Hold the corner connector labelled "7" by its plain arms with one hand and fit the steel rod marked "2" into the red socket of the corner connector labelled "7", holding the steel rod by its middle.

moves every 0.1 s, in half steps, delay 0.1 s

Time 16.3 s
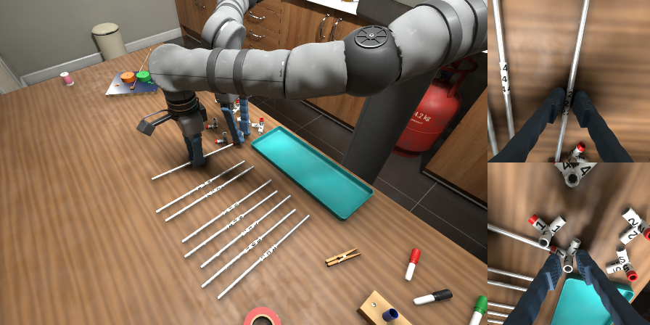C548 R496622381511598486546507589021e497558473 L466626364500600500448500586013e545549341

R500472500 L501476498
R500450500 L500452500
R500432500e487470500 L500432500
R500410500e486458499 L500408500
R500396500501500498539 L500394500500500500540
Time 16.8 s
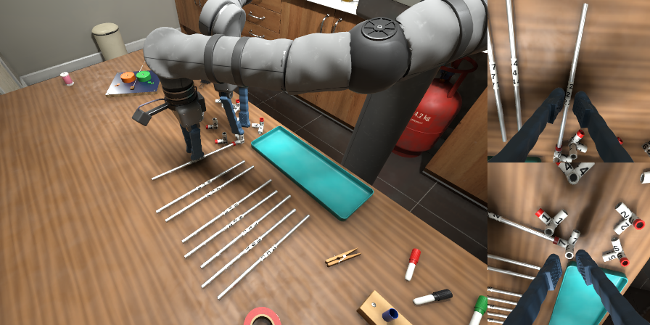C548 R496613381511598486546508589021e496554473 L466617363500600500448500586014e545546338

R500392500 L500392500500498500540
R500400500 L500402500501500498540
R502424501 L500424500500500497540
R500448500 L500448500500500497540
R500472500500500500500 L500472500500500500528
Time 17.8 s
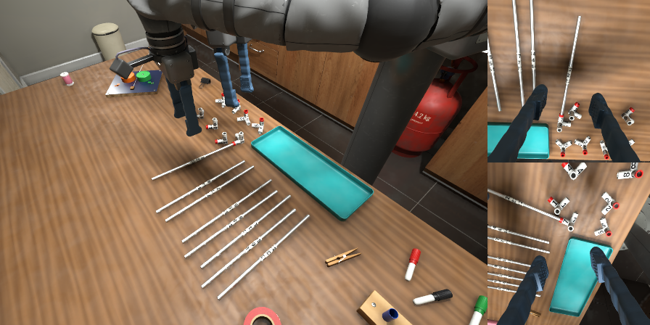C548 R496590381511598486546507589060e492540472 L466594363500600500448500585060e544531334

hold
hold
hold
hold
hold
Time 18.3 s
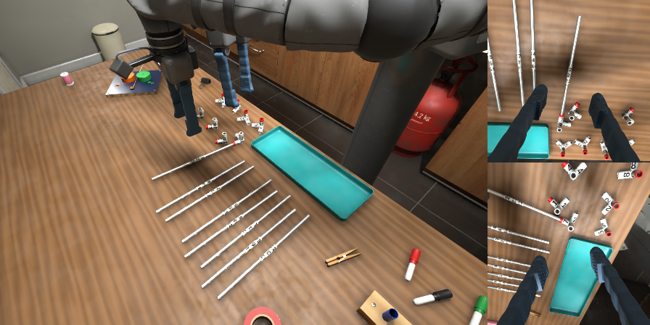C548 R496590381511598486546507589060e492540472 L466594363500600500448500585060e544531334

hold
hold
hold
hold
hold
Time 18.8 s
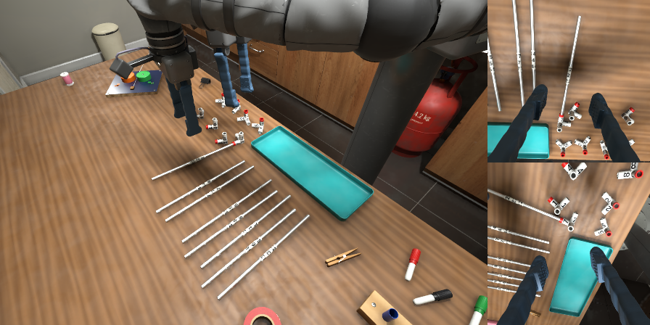C548 R496590381511598486546507589060e492540472 L466594363500600500448500585060e544531334

done
